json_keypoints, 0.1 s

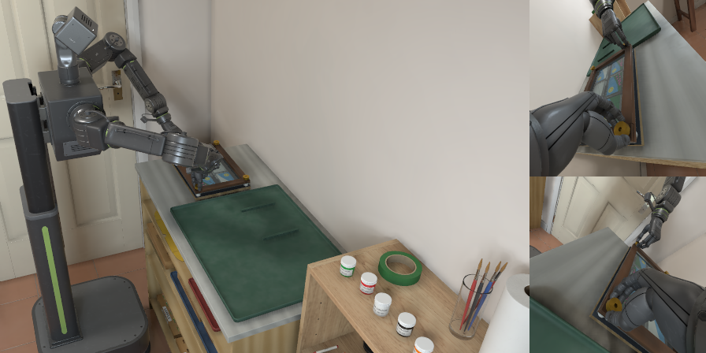R 442 -152 896, 0 0 -100, 2 100 0, 17, tips 12 24 104, 20 53 105, 5 55 104, -8 35 48, -18 33 44. L 440 158 897, -1 0 -100, -50 87 0, 18, tips 12 -24 104, 20 -54 105, 4 -54 104, -8 -34 48, -18 -34 44. Base. Camera -142 -1773 2000, 40 75 -52, 90 -44 6
{"right": {"points": [442.0, -151.5, 1015.9, 441.2, -170.1, 896.0, 441.8, -133.0, 895.9], "thumb": [12.3, 24.1, 104.1], "index": [20.0, 53.0, 104.7], "middle": [4.6, 54.7, 104.2], "ring": [-8.3, 34.9, 48.1], "little": [-17.9, 33.5, 43.9]}, "left": {"points": [441.3, 158.5, 1017.2, 431.0, 174.6, 897.2, 449.8, 141.9, 897.1], "thumb": [12.0, -23.5, 104.0], "index": [19.6, -54.1, 104.8], "middle": [4.3, -53.6, 104.2], "ring": [-8.0, -33.8, 48.4], "little": [-17.7, -33.6, 43.7]}, "base": [0.0, 0.0, 0.000]}

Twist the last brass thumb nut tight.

{"right": {"points": [442.2, -151.1, 1016.3, 439.6, -162.3, 896.3, 444.7, -139.9, 896.3], "thumb": [14.3, 37.6, 100.1], "index": [19.1, 48.5, 103.7], "middle": [4.7, 51.2, 103.2], "ring": [-8.4, 35.1, 47.8], "little": [-17.8, 33.9, 43.5]}, "left": {"points": [442.2, 157.3, 1016.8, 439.3, 168.8, 896.8, 445.8, 147.5, 896.7], "thumb": [14.2, -39.1, 99.5], "index": [18.4, -47.2, 102.7], "middle": [4.6, -47.1, 102.1], "ring": [-8.0, -34.3, 47.9], "little": [-17.4, -33.8, 43.4]}, "base": [0.0, -0.1, 0.000]}
